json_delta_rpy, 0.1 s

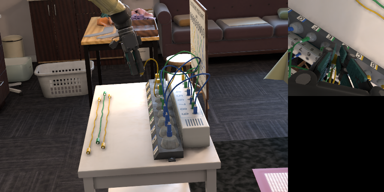R 866 -74 979, 15 -25 -96, 10 97 -24, 13. Base. Camera 303 -1841 1515, 30 90 -33, 94 -33 -6

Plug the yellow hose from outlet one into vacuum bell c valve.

{"arm": {"position": {"x": 10.5, "y": 11.4, "z": -0.6}, "rotation": {"roll": 0.8, "pitch": -3.5, "yaw": -2.5}, "grip": 0.06}}
